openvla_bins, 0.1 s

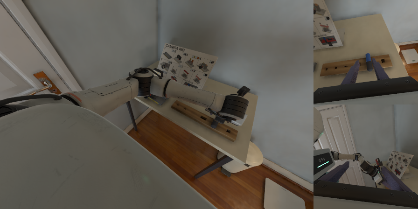R 355 34 195, -77 -42 47, 61 -30 73, 128. L 316 56 541, 37 18 91, 79 46 -41, 50. Base. Head 38 48. Camera 1362, 0 -67 -74

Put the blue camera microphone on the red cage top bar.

128 128 128 128 128 128 255 130 131 129 128 128 127 99 128 128 128 128 128
